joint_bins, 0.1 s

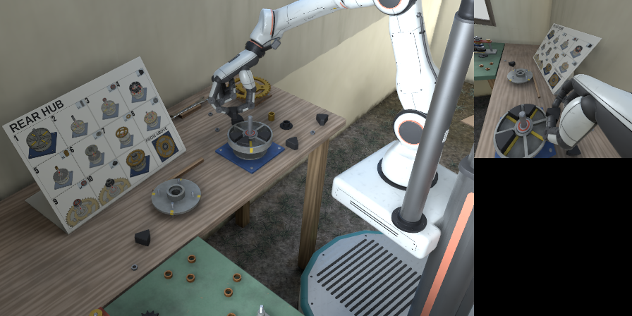R joints -13 15 107 35 69 -90, 502 295 102, -36 23 -91, 48 88 3, 10, tips 25 45 154, 25 89 156, 9 64 89, -14 61 79, -31 59 72. Torso joints 394. Base. Camera -482 1052 957, 61 -47 -64, -62 -78 -1

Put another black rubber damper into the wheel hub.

128 128 128 120 138 118 0 128 128 128 128 128 128 128 128 128 128 128 128 128 128 128 128 128 128 128
